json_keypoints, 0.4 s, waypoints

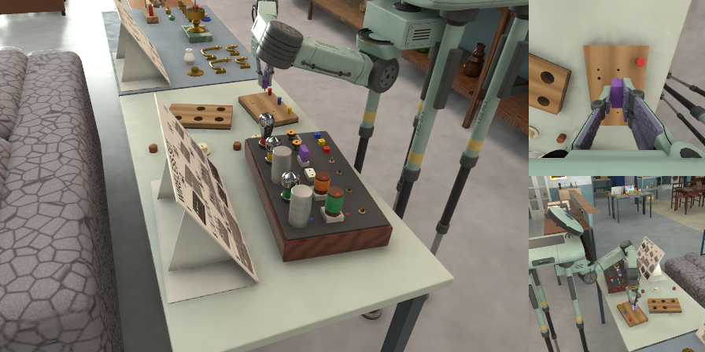R 466 -292 107, 0 0 -100, -100 -9 0, 15. Base. Camera 960 1015 727, -29 -75 -60, -94 34 3
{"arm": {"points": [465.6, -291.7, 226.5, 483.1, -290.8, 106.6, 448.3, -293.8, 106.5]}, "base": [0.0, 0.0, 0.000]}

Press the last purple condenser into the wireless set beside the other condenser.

{"arm": {"points": [480.5, -162.1, 298.0, 493.9, -162.2, 178.0, 466.7, -163.1, 178.0]}, "base": [0.0, 0.2, 0.000]}
